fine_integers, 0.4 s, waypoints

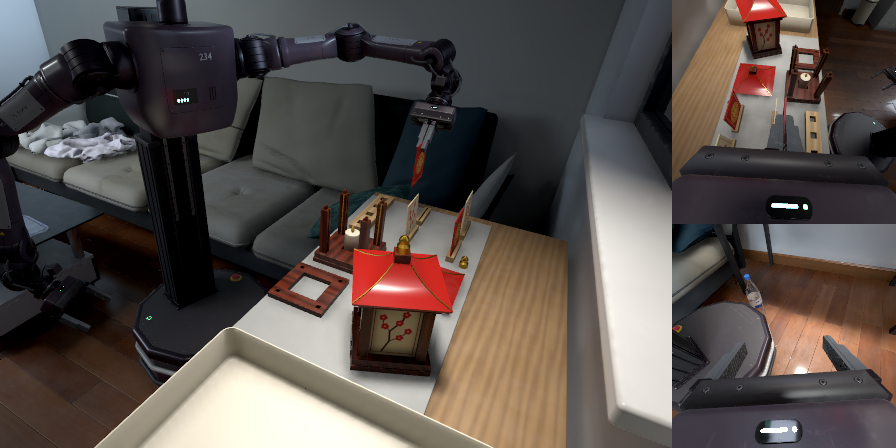R 102 -364 523, 58 58 -57, 71 -71 0, 110. L 614 373 1006, 23 -71 -67, -95 -31 0, 2. Base. Camera 1162 -515 1338, -60 63 -50, 70 71 5
10241,-36432,52302,-23180,-9633,-12053,11000,61353,37310,100584,20251,-14696,9007,203,0,0,0

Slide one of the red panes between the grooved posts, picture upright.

10235,-36443,52317,-23183,-9638,-12052,11000,58336,23667,103848,20206,-14691,9015,25,-8,-29,4
